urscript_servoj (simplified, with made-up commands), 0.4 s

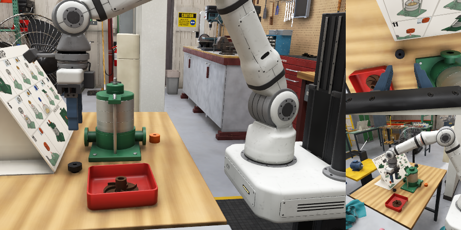R joints -15 25 89 -1 65 18, 619 146 118, 0 -1 -100, -4 -100 1, 44. Torso joints 370. Camera 516 869 319, -16 -96 -25, -99 15 3
servoj([-0.2672, 0.4354, 1.5549, -0.0124, 1.1352, 0.3090])
rq_move(153)
set_torso([0.370])

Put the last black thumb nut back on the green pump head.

servoj([-0.2796, 0.5172, 1.6184, -0.0078, 0.9870, 0.1228])
